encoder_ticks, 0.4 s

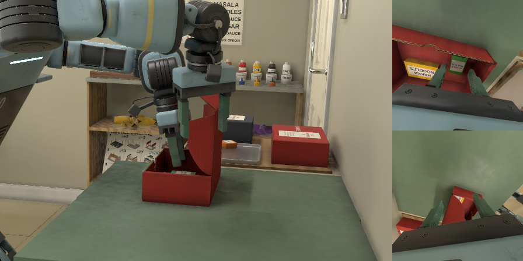R joints 139 30 -106 73 114 -82 -82, 616 -181 980, 1 17 -99, -85 -52 -10, 70. L joints 114 19 -87 97 73 -89 78, 532 40 856, 21 0 -98, -1 100 0, 51. Torso joints 358. Base. Camera 734 -1217 1192, -13 97 -20, 99 14 4
3635,2393,847,2881,3348,1110,1118,70,3349,2267,1055,3154,2875,1037,2936,51,358,0,0,2048

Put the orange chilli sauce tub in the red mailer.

3634,2393,846,2881,3348,1111,1118,70,3386,2403,1088,3273,2943,1021,2806,59,359,0,0,2048
